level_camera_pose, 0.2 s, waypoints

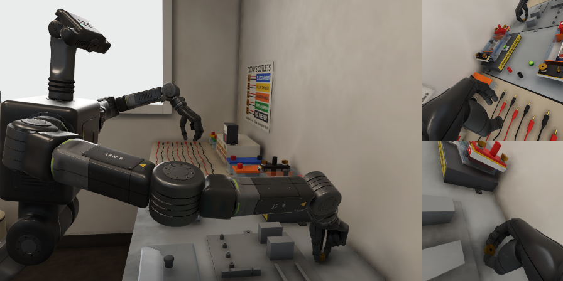R 285 425 719, 0 100 0, 62 0 78, 17, tips 15 30 124, 24 61 125, 6 62 126, -10 40 61, -21 39 55. L -83 251 1335, 0 100 0, -92 0 39, 30, tips 15 -24 124, 24 -70 126, 7 -70 125, -10 -40 66, -21 -39 60. Base. Camera 442, 0 19 98, 100 -3 0
R571606430500600500562500578017t500500500i500500500m500500500r500500500l500500500 L479563584500600500408500539030t500500500i500500500m500500500r500500500l500500500 B500500500

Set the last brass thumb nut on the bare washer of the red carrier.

R571600430500600500562500578002t500511497i499496499m500493498r500500498l500500498 L479563584500600500408501539030r500500499
